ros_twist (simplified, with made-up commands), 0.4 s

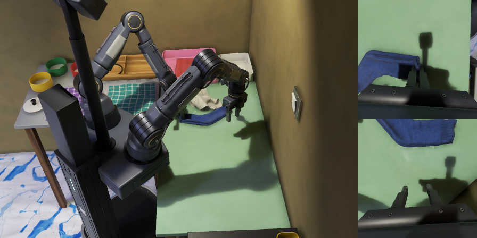R 502 -260 107, -10 1 -99, 99 -8 -10, 46. L 407 -8 15, 12 -20 -97, -50 83 -23, 5. Base. Camera -558 -1117 1368, 48 56 -68, 72 -69 -6

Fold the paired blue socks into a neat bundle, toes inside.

right_twist: {linear: {x: 0.000, y: 0.000, z: 0.000}, angular: {x: 0.00, y: 0.00, z: 0.00}}
right_gripper: {position: 0.046}
left_twist: {linear: {x: 0.005, y: -0.006, z: 0.038}, angular: {x: 0.10, y: 0.08, z: 0.07}}
left_gripper: {position: 0.000}
cmd_vel: {linear: {x: 0.000, y: 0.000}, angular: {z: 0.000}}
